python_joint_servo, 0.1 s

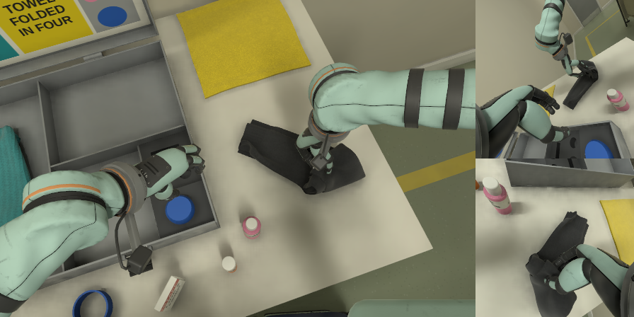R joints 136 35 -106 89 144 -81 49, 497 5 54, -43 -42 -80, 57 56 -60, 4, tips 14 32 103, 17 49 104, 4 48 104. L joints 99 115 -59 134 129 -55 19, 454 241 163, 11 -10 -99, -73 67 -15, 35, tips 12 -15 104, 18 -63 106, 3 -63 105. Torso joints 96. Base. Camera 283 148 666, 37 2 -93, -6 -100 -5
right.servo_j([2.379, 0.618, -1.854, 1.554, 2.519, -1.411, 0.854])
right.gripper.move(0.004)
right.move_thumb(0.014, 0.032, 0.103)
right.move_index(0.017, 0.049, 0.104)
right.move_middle(0.004, 0.048, 0.104)
left.servo_j([1.722, 2.011, -1.026, 2.342, 2.247, -0.954, 0.327])
left.gripper.move(0.035)
left.move_thumb(0.012, -0.015, 0.104)
left.move_index(0.018, -0.063, 0.106)
left.move_middle(0.003, -0.063, 0.105)
torso.move(0.096)
base.move(0.000, 0.000, 0.000)

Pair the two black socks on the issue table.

right.servo_j([2.352, 0.527, -1.853, 1.410, 2.627, -1.555, 0.789])
right.gripper.move(0.000)
right.move_thumb(0.015, 0.047, 0.097)
right.move_index(0.017, 0.039, 0.101)
right.move_middle(0.004, 0.044, 0.102)
left.servo_j([1.722, 2.012, -1.027, 2.341, 2.248, -0.953, 0.325])
